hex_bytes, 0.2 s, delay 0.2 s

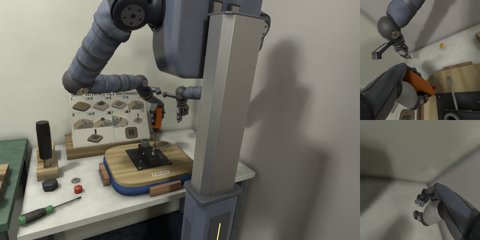R 30 437 1328, 0 100 0, 13 0 99, 16, tips 15 31 124, 24 63 125, 6 62 125, -10 40 66, -21 40 59. L -90 367 1095, 3 100 -2, -62 0 -78, 36, tips 16 -21 124, 22 -72 125, 4 -71 125, -12 -68 121, -28 -68 109. Base. Camera 589, 3 31 95, 100 -8 0

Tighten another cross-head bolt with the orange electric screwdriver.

800800800800800800D49800800800800800800800800800800800800800800800800800800800800800C8A800800800800800800800800800800800800800800800800800800
